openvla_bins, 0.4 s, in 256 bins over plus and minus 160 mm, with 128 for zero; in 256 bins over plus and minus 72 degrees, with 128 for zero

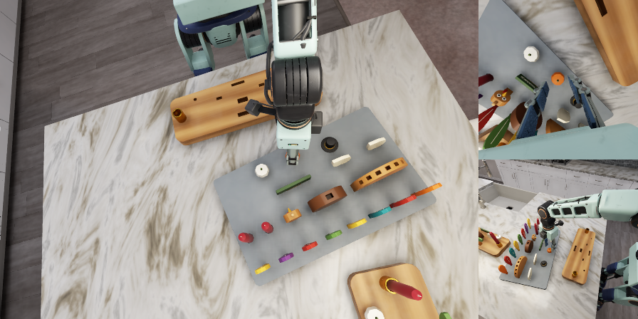R 132 -27 640, 18 30 94, 10 -95 29, 50. Camera 700, -17 -31 -94

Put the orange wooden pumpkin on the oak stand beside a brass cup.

132 135 147 127 127 127 93
